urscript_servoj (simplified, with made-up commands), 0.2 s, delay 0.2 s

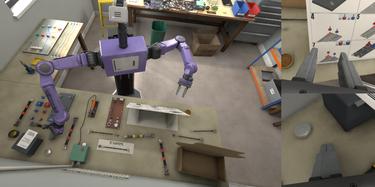R joints 142 68 -2 98 19 54 102, 510 -631 25, 47 -62 -63, -80 -60 0, 0. L joints 106 120 77 133 94 57 -45, 422 371 179, 65 -46 -60, -58 -82 -1, 40. Torso joints 744. Base. Camera 804 -83 1057, -45 15 -88, 22 97 6
right: servoj([2.4719, 1.1823, -0.0289, 1.7150, 0.3371, 0.9481, 1.7720])
right: rq_move(255)
left: servoj([1.8578, 2.1012, 1.3483, 2.3134, 1.6329, 0.9866, -0.7928])
left: rq_move(146)
set_torso([0.744])
set_base([0.000, 0.000, 0.0000])

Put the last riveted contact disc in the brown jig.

right: servoj([2.6130, 1.1616, -0.1124, 1.7510, 0.3977, 0.9360, 1.7023])
left: servoj([1.8579, 2.1018, 1.3480, 2.3131, 1.6335, 0.9868, -0.7939])
set_base([0.000, 0.000, -0.0002])
